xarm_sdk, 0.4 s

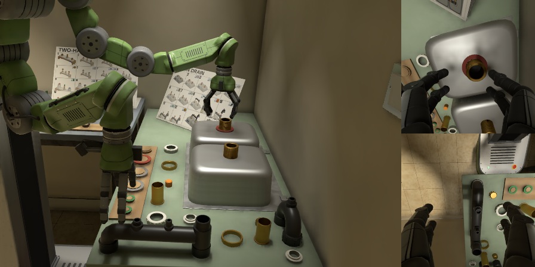R 314 -336 176, 0 0 -100, 0 100 0, 126, tips 18 -74 147, 18 74 147, -18 74 147, -18 -74 147. L 590 249 196, 1 0 -100, 97 -25 1, 73, tips 19 45 146, 18 -45 146, -18 -45 146, -18 45 147. Base. Camera 466 -1030 637, 4 92 -38, 100 -2 5
right.set_servo_cartesian([313.8, -335.6, 176.2, 179.9, -0.2, 180.0])
right.set_gripper_position(850)
right.move_thumb(18.4, -73.8, 146.7)
right.move_index(18.4, 73.6, 146.7)
right.move_middle(-18.4, 73.6, 146.7)
right.move_ring(-18.4, -73.6, 146.7)
left.set_servo_cartesian([590.4, 249.3, 195.9, 179.5, -0.1, 75.3])
left.set_gripper_position(494)
left.move_thumb(18.7, 44.8, 146.2)
left.move_index(18.4, -44.5, 146.4)
left.move_middle(-18.4, -44.8, 146.4)
left.move_ring(-18.4, 45.0, 146.5)
base.move(0.0, 0.0, 0.0)

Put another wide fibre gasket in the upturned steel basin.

right.set_servo_cartesian([313.3, -335.6, 176.5, 179.9, -0.2, 180.0])
left.set_servo_cartesian([488.6, 222.6, 176.3, 179.8, 0.0, 75.2])
left.move_thumb(18.7, 44.5, 146.2)
left.move_index(18.4, -44.2, 146.3)
left.move_middle(-18.4, -45.5, 146.4)
left.move_ring(-18.4, 45.4, 146.5)
base.move(-0.1, 0.0, 0.0)
